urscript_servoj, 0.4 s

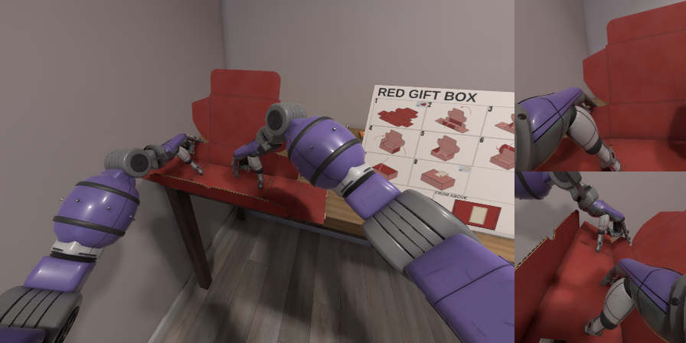R joints 108 2 -51 57 63 -74 -17, 657 80 17, 0 -2 -100, 51 86 -1, 50, tips 15 2 125, 15 92 125, 6 44 74, -10 40 66. L joints 73 30 -9 85 47 -45 18, 732 248 43, 51 -46 -72, -85 -19 -49, 71, tips 17 11 124, 15 -107 123, 6 -44 74, -10 -40 66. Torso joints 270. Base. Head 6 34. Camera 212 8 351, 82 8 -56, 10 -100 0
servoj([1.8811, 0.0405, -0.8953, 0.9934, 1.0932, -1.2917, -0.3022]) # right
rq_move(121) # right
set_thumb([0.015, 0.002, 0.125]) # right
set_index([0.015, 0.092, 0.125]) # right
set_middle([0.006, 0.044, 0.074]) # right
set_ring([-0.010, 0.040, 0.066]) # right
servoj([1.2655, 0.5199, -0.1604, 1.4764, 0.8133, -0.7822, 0.3228]) # left
rq_move(66) # left
set_thumb([0.017, 0.011, 0.124]) # left
set_index([0.015, -0.107, 0.123]) # left
set_middle([0.006, -0.044, 0.074]) # left
set_ring([-0.010, -0.040, 0.066]) # left
set_torso([0.270])
set_base([0.000, 0.000, 0.0000])
set_head([0.0985, 0.6000])

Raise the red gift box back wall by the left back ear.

servoj([1.8846, 0.0290, -0.9047, 0.9656, 1.0920, -1.3009, -0.3114]) # right
rq_move(123) # right
set_index([0.017, 0.089, 0.126]) # right
servoj([1.3061, 0.5229, -0.1721, 1.4613, 0.8066, -0.8789, 0.3689]) # left
rq_move(103) # left
set_thumb([0.011, 0.014, 0.122]) # left
set_index([0.014, -0.093, 0.126]) # left
set_middle([0.006, -0.043, 0.075]) # left
set_ring([-0.010, -0.040, 0.067]) # left
set_base([0.000, 0.000, 0.0002])
